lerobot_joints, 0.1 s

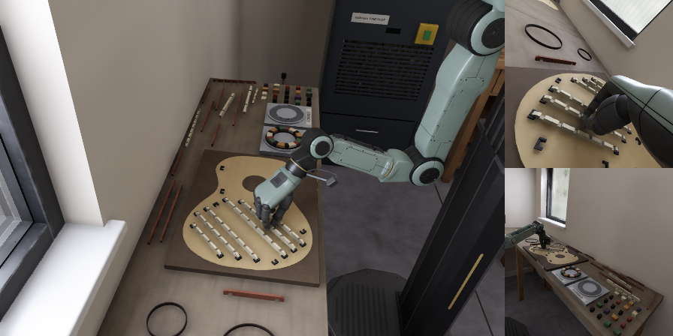R joints -18 -4 116 15 -74 -22, 497 209 42, 6 3 -100, 75 66 6, 0, tips 19 46 149, 22 66 150, 8 54 76, -14 51 67. Torso joints 723. Base. Camera 450 1018 865, 10 -78 -61, -98 -17 5
{"j1.pos": -18.3, "j2.pos": -3.6, "j3.pos": 116.0, "j4.pos": 14.5, "j5.pos": -74.3, "j6.pos": -22.2, "grip.pos": 0, "thumb_x.pos": 19.5, "thumb_y.pos": 46.3, "thumb_z.pos": 148.7, "index_x.pos": 21.8, "index_y.pos": 66.3, "index_z.pos": 150.5, "middle_x.pos": 8.4, "middle_y.pos": 53.6, "middle_z.pos": 76.1, "ring_x.pos": -13.5, "ring_y.pos": 51.4, "ring_z.pos": 67.2, "t1.pos": 722.7, "forward.pos": 0.0, "left.pos": 0.0, "turn_left.pos": 0.0}

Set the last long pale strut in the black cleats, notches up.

{"j1.pos": -18.3, "j2.pos": -3.6, "j3.pos": 116.1, "j4.pos": 14.5, "j5.pos": -74.4, "j6.pos": -22.2, "grip.pos": 0, "thumb_x.pos": 21.1, "thumb_y.pos": 55.1, "thumb_z.pos": 146.0, "index_x.pos": 22.7, "index_y.pos": 58.2, "index_z.pos": 148.4, "middle_x.pos": 8.4, "middle_y.pos": 53.6, "middle_z.pos": 75.9, "ring_x.pos": -13.5, "ring_y.pos": 51.0, "ring_z.pos": 67.4, "t1.pos": 722.6, "forward.pos": -0.1, "left.pos": 0.0, "turn_left.pos": 0.0}
